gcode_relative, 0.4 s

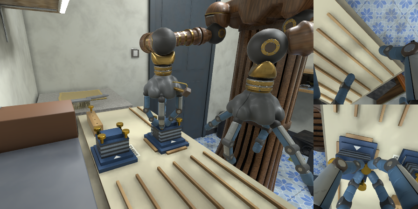R 659 149 128, -6 -7 -100, 86 -52 -1, 19, tips 0 -18 179, 19 0 179, -1 21 179, -20 0 179. L 531 409 114, 0 -1 -100, -100 -6 0, 88, tips 0 54 179, 146 0 158, 0 -54 179, -146 0 157. Camera 951 687 391, -42 -85 -31, -90 44 2

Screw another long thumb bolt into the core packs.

T1 G91 G1 X0.4 Y0.4 Z0.0 A-1.3 B-3.5 C-40.7 S4.2
T2 G91 G1 X-0.1 Y0.3 Z-0.1 A0.0 B0.0 C0.0 S88.1
